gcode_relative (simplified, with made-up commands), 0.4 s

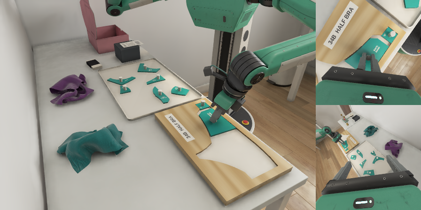R 501 -207 382, 60 49 -64, 59 -81 -7, 110. L 655 342 38, 1 -35 -94, -100 -4 0, 15. Base. Camera 1219 616 501, -60 -57 -56, -67 74 -3

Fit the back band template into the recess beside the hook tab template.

T2 G91 G1 X-4.4 Y-10.8 Z0.7 A0.0 B0.0 C0.0 S7.1
